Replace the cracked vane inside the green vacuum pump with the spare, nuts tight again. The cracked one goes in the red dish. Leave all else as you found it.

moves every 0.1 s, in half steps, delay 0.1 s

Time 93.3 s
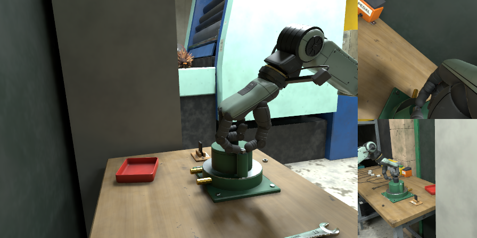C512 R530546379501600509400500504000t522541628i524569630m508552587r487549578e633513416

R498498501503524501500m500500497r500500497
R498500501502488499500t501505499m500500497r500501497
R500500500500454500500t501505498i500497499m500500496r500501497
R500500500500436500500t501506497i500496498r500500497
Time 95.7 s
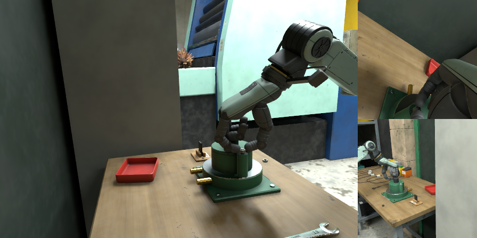C512 R530546379501599510400500508000t522541629i525568630m508552586r487549576e632513415

R500500500500432500500i501496498m500500496r500500497
R499500498500430500500t500506497r500500497
R499500498500432500500t500507497i500494497m500500496r500501497
R499500498500432500500i501494497m500500496r500501497
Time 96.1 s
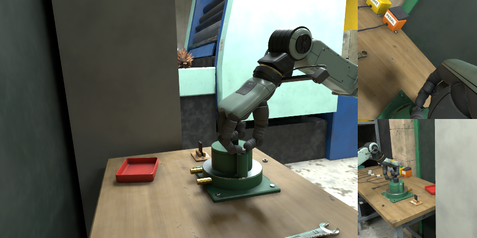C512 R530546379495599510412500452000t522542629i525569630m508552581r487549572e633515422

R499500498498432501500t501508497i501493497r500501497
R500500500497434499500m500501497r500501497
R500500500499444498500t501506498i501495498
R499502498500490500500t500502499i500498499m500500501r500500501
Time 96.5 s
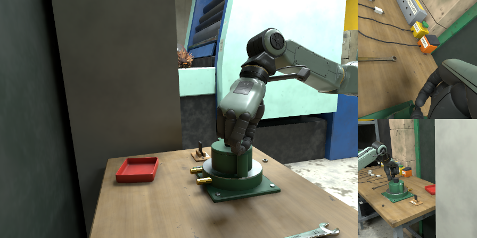C512 R530546378491599506445500416000t522542629i524569630m508553577r486550568e627512426

R498502501500542500500t500499500i500500499
R500502500499564498500i500501500
R500502500500568500500t500499500i500501500
R498500501500568500500t500498500i500502500
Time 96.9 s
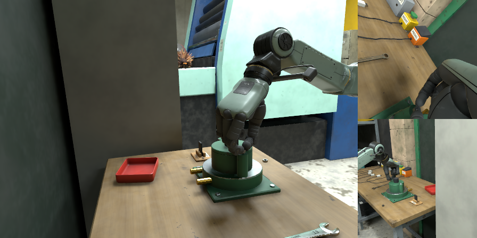C512 R530546378494599508417500444002t522540629i525569630m508553579r487550570e632514423

R501500502500570500500t501501500i500500501m500500510r500498510
R500500500501570502500i500496501m500500511
R500500500501570502500
R500500500503568501500t500504499i500499499r500501501
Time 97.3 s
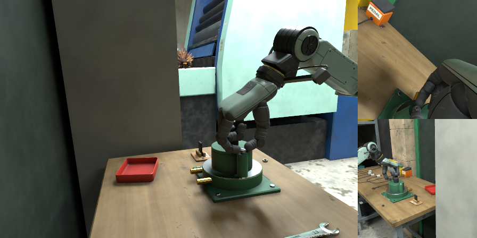C512 R530546379499600509400500493001t522540629i524568632m508552589r487548580e634514418

R500500500503546501500t501507497i501497497m500500497r500501497
R500500500501518502500t501509496i501495496r500500496
R501500502500504500500t501508496m500500496r500500496
Rt501509496i501494497m500500496r500500497
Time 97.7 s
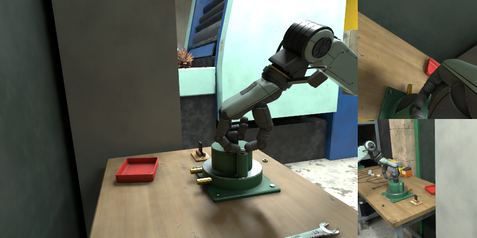C512 R531546379501599510401500514000t522542629i525569630m508553586r487549576e632512415

R498500501500498500500m500500496r500500497
R500500500500476500500m500500496r500500497
R499500498500448500500m500500496r500501497
R497500499500434500500m500500496r500501497
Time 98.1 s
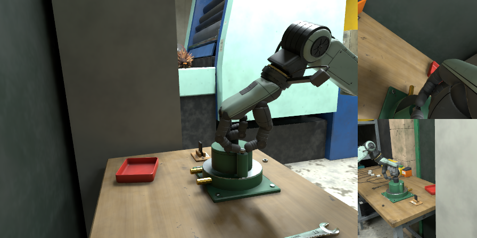C512 R530546379500599510400500495000t522542629i524569630m508553581r487549572e633514417

R497500499500430500500
R499500498500432500500m500501497r500501497
R499500498498434501500
R499500498498432501500
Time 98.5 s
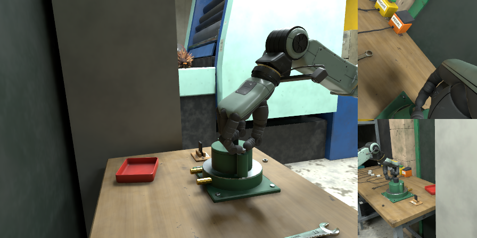C512 R530546379495599510413500451000t522542629i524569630m508553577r487550569e633515422

R499500498499432498500m500501499r500501499
R499502498499434498500t501508497
R499500498500470500500t501504499i501497499
R500500500500524500500t500500499i500501500m500499501r500499500
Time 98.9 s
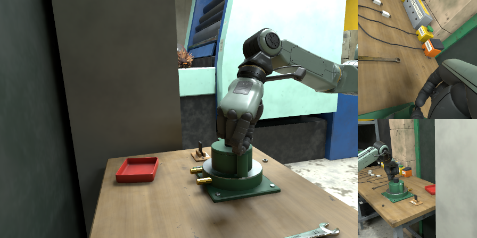C512 R530546378491599506445500416001t522542629i525569630m508555576r486551568e627512426

R500502500499558498500t500499500
R500502500500568500500
R500502500500568500500t500498500i499501500
R500502500500568500500t500498500i499502500
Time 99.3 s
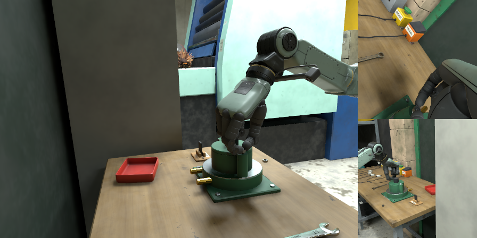C512 R530546379495600508413500451002t522540629i524570630m508553577r487550568e633515423

R500500500501570502500t500501500i500497500m500499513r500498512
R500500500503570501500i501495500
R500500500502570499500
R501500502501558502500t501503499i500499499m500501502
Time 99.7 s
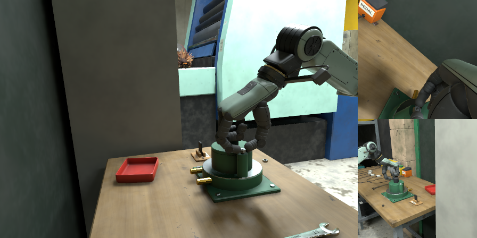C512 R530546379501600510400500501001t521540629i525568631m508552589r487548579e633513417

R501500502501530502500t501505498i500499498m500500497r500501498
R501500502502494499500r500500496
R500500500502458499500t501505498i500497499m500500496
R499500498500438500500m500500496r500500497
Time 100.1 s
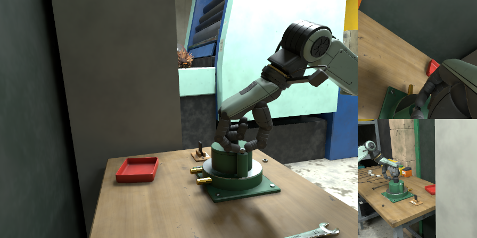C512 R530546379501599510400500505000t522541629i524569630m508552587r487549577e632513415

R499500498500432500500t501505498r500501497
R500500500498432501500t501506498i501495498m500500496r500501497
R500502500498432501500r500501497
R500502500500432500500t501507497i501494497m500500497r500501497
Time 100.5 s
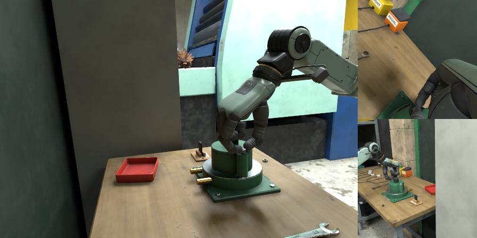C512 R530546379495599510411500455000t522542629i524569631m508553582r487549573e634515421

R500502500499434498500t501508497m500501497r500501497
R499502498499434498500
R499502498500450500500t501505498i501495498m500500499
R500502500500502500500t500501499i500499499m500499501r500500501
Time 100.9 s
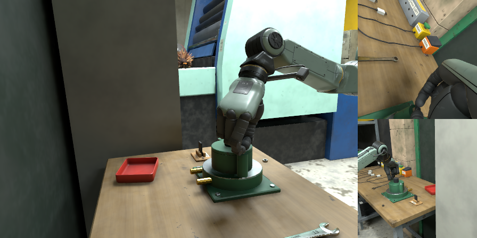C512 R530546378491599506443500418000t522542629i524568631m508553579r486551570e628513425

R498502501499548498500t500499500i500501500m500499502
R500502500499566498500
R501500502500568500500t500499500i500502500
R500500500501568502500t501499500
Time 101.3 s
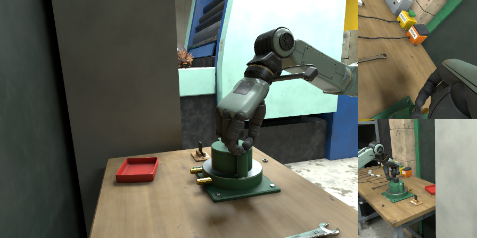C512 R530546378495600508419500441001t522541629i524569631m508552580r486551571e631514424

R500502500501570502500t501502500i500499500m500500509r500498509
R500500500501570502500t501505498i501496499m500500507r500498507
R500498500501570502500m500500503r500499503
R498498501501566502500m500501497r500501497
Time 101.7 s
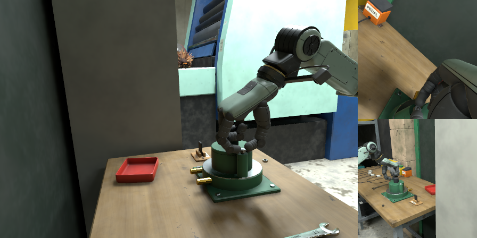C512 R530546379499600510401500489000t522541629i525569630m508552587r487549578e634514419

R498500501503540501500m500500497
R498500501502508499500t501505498m500500497r500501497
R500500500500472500500i500497498m500500497r500500497
R500502500500444500500t501506498i500496498m500500497r500501497
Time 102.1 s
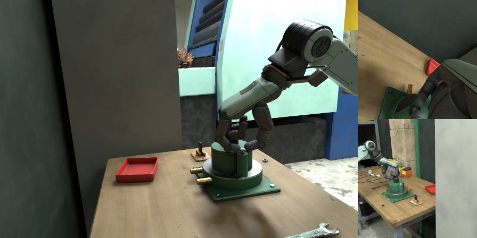C512 R530546379500599510400500504000t522541629i525569630m508553583r486550573e633513416

R498502501500434500500t501507498i500495498m500500497r500501497
R498502501500432500500t501507497m500500497
R500502500500432500500t501508496i501494497m500501497r500501498
R499502498500432500500m500501497r500501498
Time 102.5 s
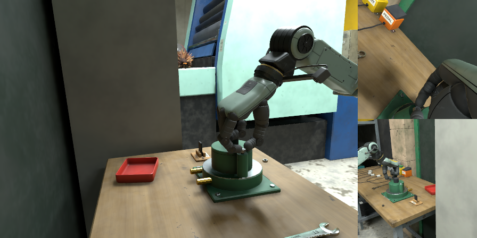C512 R530546378496599510408500461000t522542629i524569630m508553579r486551570e634515421

R499502498497432499500
R500502500497432499500
R500502500500436500500t501507497i501495498m500500499r500500499
R498502501500478500500t500503499i500498499
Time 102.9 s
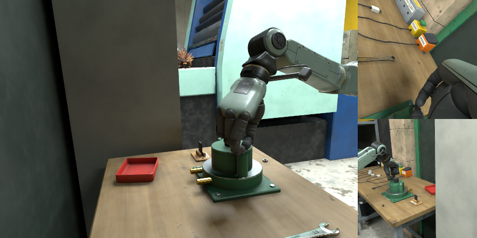C512 R530546378491599506444500417000t522542629i524569630m508554577r486552568e627512426

R498502501499532498500t500499500i500501500m500500501r500500501
R500502500500562500500m500500501r500500501
R500502500500568500500t500498500i500501500
R500500500500568500500i500501500
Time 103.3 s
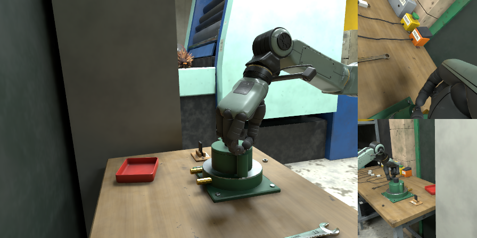C512 R530546378495600508418500442002t522540629i524570630m508554577r486552569e632514424

R498500501501568502500t501501500m500499503r500499503
R500500500501568502500i500497501m500499512r500497511
R500498500501570502500i500496501
R500498500501570502500i500500499
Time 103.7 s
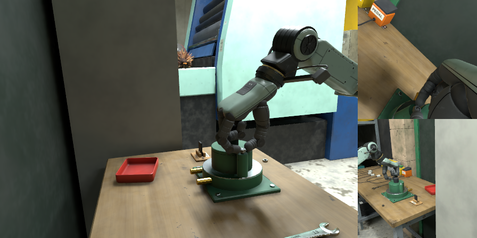C512 R530546379499600510400500491001t522540629i524569631m508552587r487549578e634514418

R500500500501552502500t500505498i500499498m500500501r500500501
Rm500500497r500500497
R500500500502504499500i500498499m500500496
Rm500500496r500500496
